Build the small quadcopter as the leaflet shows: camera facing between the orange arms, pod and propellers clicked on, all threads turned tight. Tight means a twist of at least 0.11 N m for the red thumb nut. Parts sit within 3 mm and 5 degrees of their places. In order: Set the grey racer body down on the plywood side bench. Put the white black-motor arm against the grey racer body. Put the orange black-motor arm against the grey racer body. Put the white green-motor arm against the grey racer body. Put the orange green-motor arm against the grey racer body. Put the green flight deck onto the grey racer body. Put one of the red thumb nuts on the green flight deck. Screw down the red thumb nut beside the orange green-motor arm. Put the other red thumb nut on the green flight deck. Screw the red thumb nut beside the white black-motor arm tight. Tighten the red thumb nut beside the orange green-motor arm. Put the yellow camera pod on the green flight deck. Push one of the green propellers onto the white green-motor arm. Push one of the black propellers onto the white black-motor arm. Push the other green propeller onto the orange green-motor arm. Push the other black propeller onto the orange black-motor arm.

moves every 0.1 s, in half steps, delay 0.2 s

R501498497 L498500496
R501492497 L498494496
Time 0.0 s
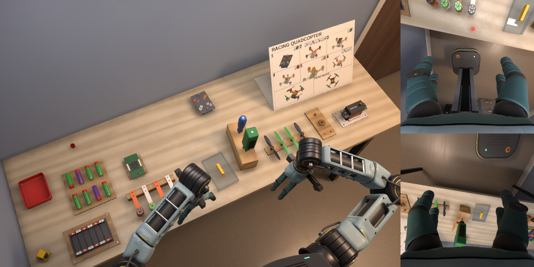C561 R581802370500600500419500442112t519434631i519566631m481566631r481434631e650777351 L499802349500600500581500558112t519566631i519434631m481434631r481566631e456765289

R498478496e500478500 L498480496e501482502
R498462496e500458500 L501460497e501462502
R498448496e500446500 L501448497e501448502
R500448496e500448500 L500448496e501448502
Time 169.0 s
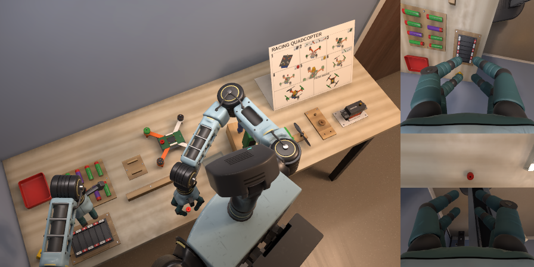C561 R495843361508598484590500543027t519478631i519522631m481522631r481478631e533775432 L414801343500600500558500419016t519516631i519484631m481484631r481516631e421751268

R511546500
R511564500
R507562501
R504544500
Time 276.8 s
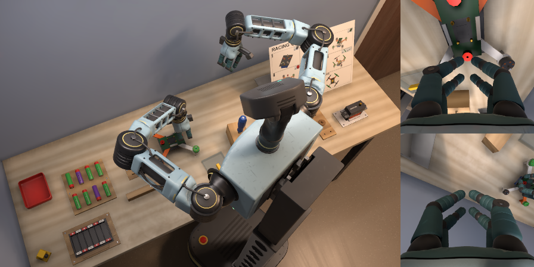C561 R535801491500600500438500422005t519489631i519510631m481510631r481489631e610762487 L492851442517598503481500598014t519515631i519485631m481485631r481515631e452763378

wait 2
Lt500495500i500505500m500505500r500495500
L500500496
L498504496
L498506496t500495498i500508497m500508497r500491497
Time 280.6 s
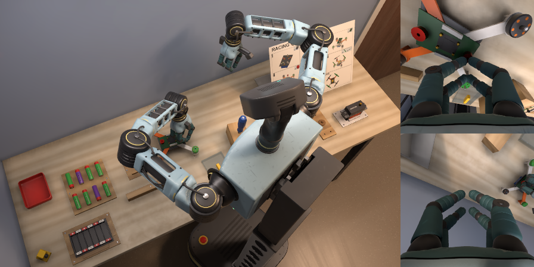C561 R535801491500600500438500422005t519489631i519510631m481510631r481489631e610762487 L490852439513599489566500575001t518509629i519492629m481495629r481505629e454766381

Lt500490495i500516491m500514492r500485491
Lt500497498i500507496m500505497r500495497
L501494497t500504501i500496500m500493501r500506501
L501490497t500507501i500492501m500489502r500510502
L499488498t500508502i500491502
Lt500505501i500494502
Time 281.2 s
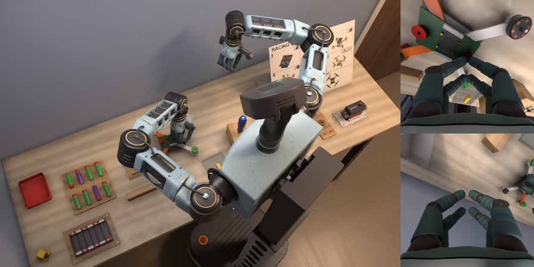C561 R535801491500600500438500422005t519489631i519510631m481510631r481489631e610762487 L491851439513599489566500575006t518512630i519490629m481491629r481509630e454766381

L498496496
hold
L501498497
hold
hold
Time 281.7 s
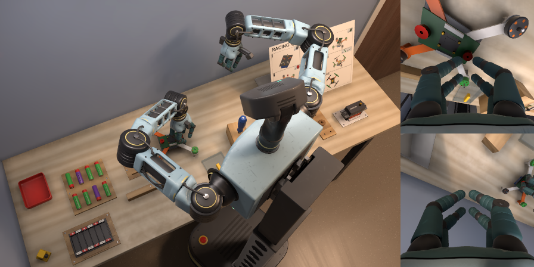C561 R535801491500600500438500422005t519489631i519510631m481510631r481489631e610762487 L490850439513599489566500575017t518517631i519484631m481484631r481515631e453765381

hold
Lt500495500i500506500m500504500r500495500
L500502496
L500504496t500495500m500504500
L500506496t500498499i500505498m500504499r500496499
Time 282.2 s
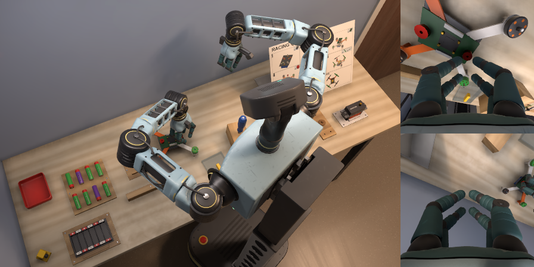C561 R535801491500600500438500422005t519489631i519510631m481510631r481489631e610762487 L490850439513599489566500575013t518515631i519486631m481485631r481514631e454765381

L501508497t500492497i500513494m500513495r500487495
L499510498t500499500i500499500m500501500r500500501
L501512497i500497501m500499501r500502501
L500516496
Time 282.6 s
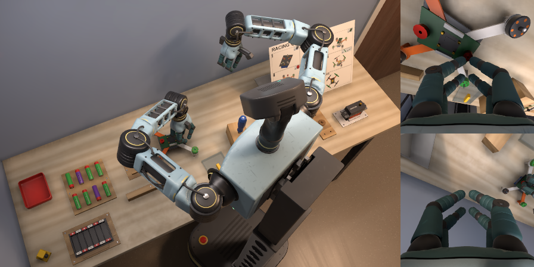C561 R535801491500600500438500422005t519489631i519510631m481510631r481489631e610762487 L491851439513599489566500575000t518509630i519494629m481493629r481506629e454766381

L500520496i500494503
L500524496t500501501i500493504
Li500492505
L498524496t500502501i500491505
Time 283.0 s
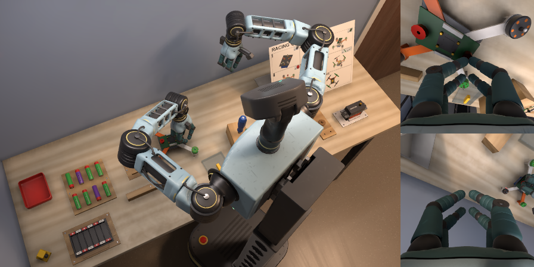C561 R535801491500600500438500422005t519489631i519510631m481510631r481489631e610762487 L491852439512599490566500575000t518510630i519494628m481490631r481510631e454766381

L498524494497510497500i500490506
L498524494497522497500i500489506
L494524492497538497500t500503502i500488507
L494524492497550497500i500486507
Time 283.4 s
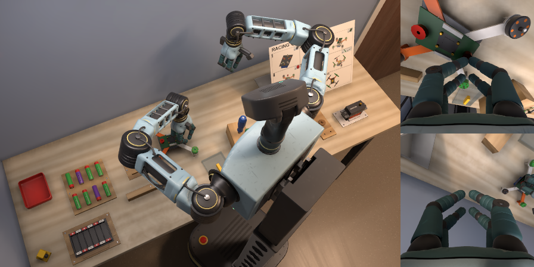C561 R535801491500600500438500422005t519489631i519510631m481510631r481489631e609762487 L491852439511599490568500573000t518510630i519494628m481490631r481510631e454766382

L492524491497560497500t500503502i500486507
L490526491495564498500i500485507e512510512
L489526494495564498500t500503501i500484508
L490526496495564498500i500482508
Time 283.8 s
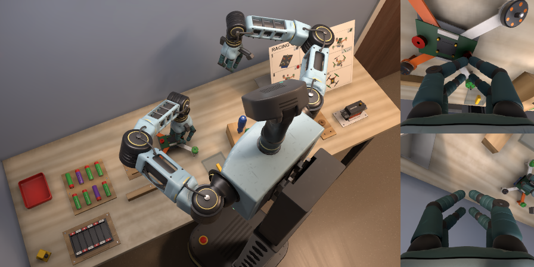C561 R535801491500600500438500422005t519489631i519510631m481510631r481489631e609762487 L490852437506599487588501548001t519511632i519494628m481490631r481510631e455766382

L490526496494564496500i500481508
L488526498494562496500i500480509
L491526499494554496500t499499500i500478509
L494526501497544497500i500477509
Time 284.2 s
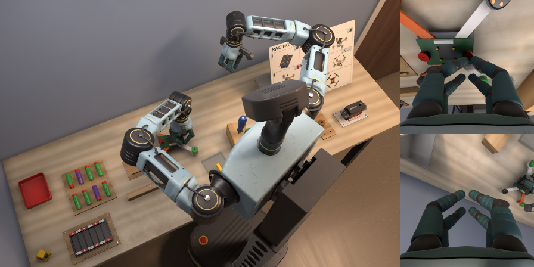C561 R535801490500600500438500422005t519489631i519510631m481510631r481489631e609762487 L488852437501599485598501518003t519513632i519494628m481490631r481510631e456765384

L496526500t499498499i500476509
L498524501495514498500t500498499i500475509
L498518501i500475509
L499510503i500474509
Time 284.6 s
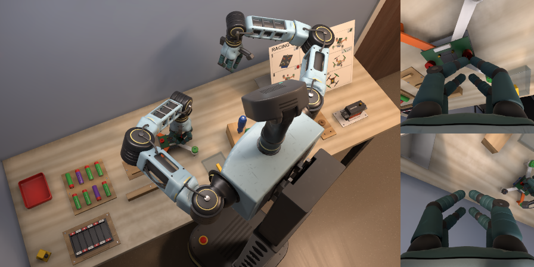C561 R535801490500600500438500422005t519489631i519510631m481510631r481489631e609762487 L487852436498599486600501496001t518512632i519494629m481490631r481510631e456765384

L498506501i500474508
L496504502i500474507
Li500474506
hold
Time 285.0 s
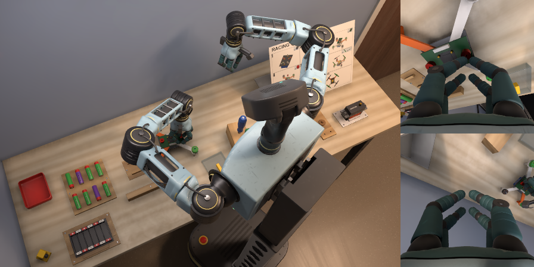C561 R535801491500600500438500422005t519489631i519510631m481510631r481489631e610762487 L488851437498599484600501494003t518511631i519492632m481490631r481510631e456765384

Li500476504
hold
hold
Li500479503
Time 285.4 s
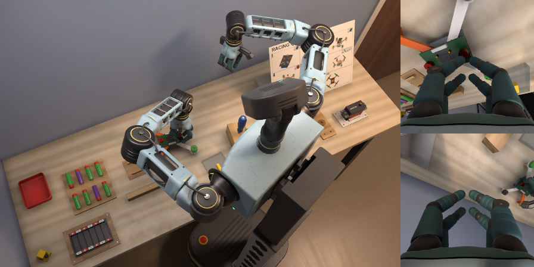C561 R535801491500600500438500422005t519489631i519510631m481510631r481489631e609762487 L488851437499599484600500494007t518511631i519488633m481490631r481510631e456765384

L494508496i500481502
L494504496
L496502495i500483502
Li500487502
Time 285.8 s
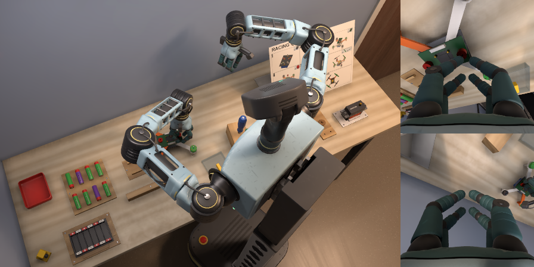C561 R535801491500600500438500422005t519489631i519510631m481510631r481489631e609762487 L487851437499599484600500494012t518511631i519482633m481490631r481510631e456765384

Li500492501
Li500496501
Li500499500
Li500501500
Lt500504500i500499499m500495500r500504500
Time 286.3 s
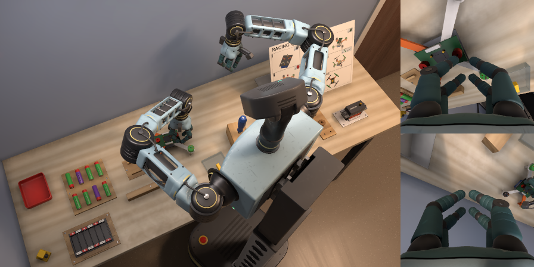C561 R535801491500600500438500422005t519489631i519510631m481510631r481489631e610762487 L487851437499599483600500494017t518511631i519478634m481490631r481510631e456765384

Lt500505500m500494500r500506500
Li500500499r500505500
L500500496i500501499
Li500502499
Li500503499
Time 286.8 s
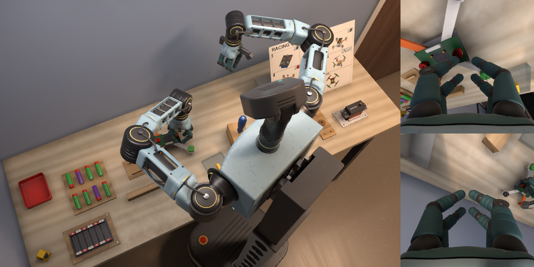C561 R535801491500600500438500422005t519489631i519510631m481510631r481489631e610762487 L487851437499599483600500494021t518516631i519479632m481484631r481516631e456765384

L498496496i500504499
Li500504499
hold
L501498497i500502500
hold
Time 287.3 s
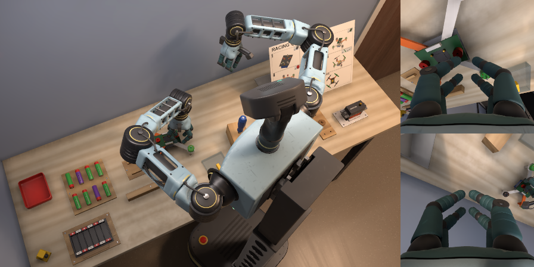C561 R535801491500600500438500422005t519489631i519510631m481510631r481489631e610762487 L487850437499598483600500494017t518516631i519483631m481484631r481516631e456764384

Li500501500
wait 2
L491490499
L482484503
L475492507
L475506507
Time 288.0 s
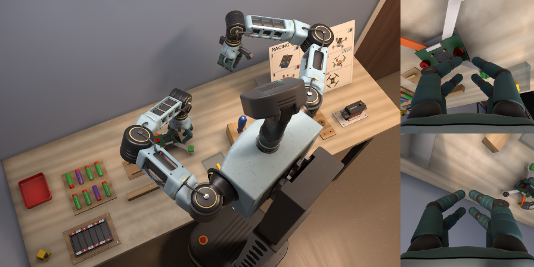C561 R535801491500600500438500422005t519489631i519510631m481510631r481489631e610762487 L486849437499598483600500494016t518516631i519483631m481484631r481516631e456764384

L482512503
L491508499
hold
hold
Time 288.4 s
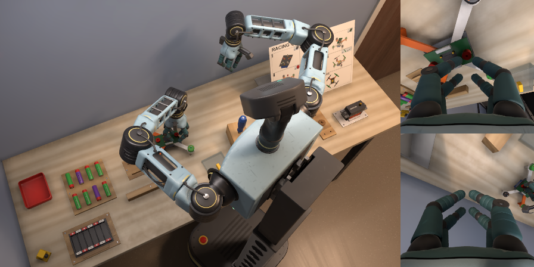C561 R535801491500600500438500422005t519489631i519510631m481510631r481489631e610762487 L482850439499598483600500494016t518516631i519483631m481484631r481516631e456765383

Lt500495500i500505500m500504500r500495500
L499502498
L499504498i500505500m500504500r500495500
L499506498i500502500m500501500r500498500
L500508496t500494497i500509496m500508497r500491496
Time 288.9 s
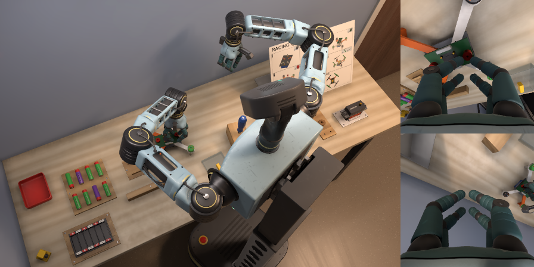C561 R535801491500600500438500422005t519489631i519510631m481510631r481489631e610762487 L482851439499598483600500494008t518511631i519488631m481487631r481512631e456765383

L500510496t500499500i500501500m500502500r500499500
L500512496
L498516496i500499501r500502501
L498518496t500497499i500506498m500505498r500494498
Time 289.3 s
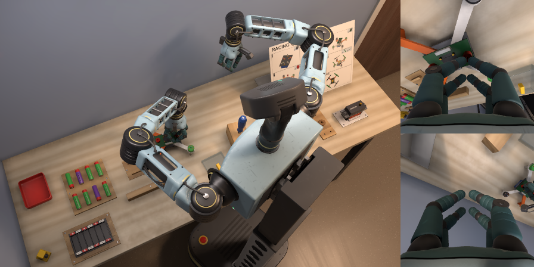C561 R535801491500600500438500422005t519489631i519510631m481510631r481489631e610762487 L483852438499599483600500494002t518509630i519491630m481490630r481508630e456766384

L498522496t500495498i500509496m500509496r500490496
L498524496
L498524496497502499500i500508497r500494497
L496524495497512499500t501494498i500511496m500508497r500493496
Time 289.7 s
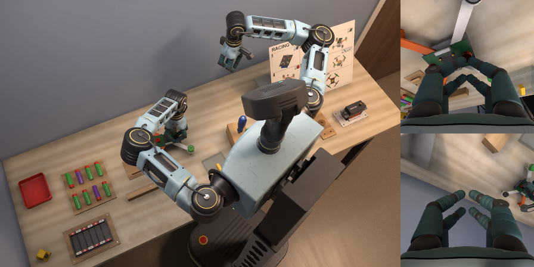C561 R535801491500600500438500422005t519489631i519510631m481510631r481489631e610762487 L483852438499599484600500494002t518509630i519491630m481493629r481505629e456766383

L494524496497524499500t501492497i500515494m500511495r500489494
L492524497496540502500t500491497i500516494m500512494r500488494
L490524498496552502500t500490496i500517493m500513493r500487493
L491524499496552502500t500489496i500518492m500514493r500486493
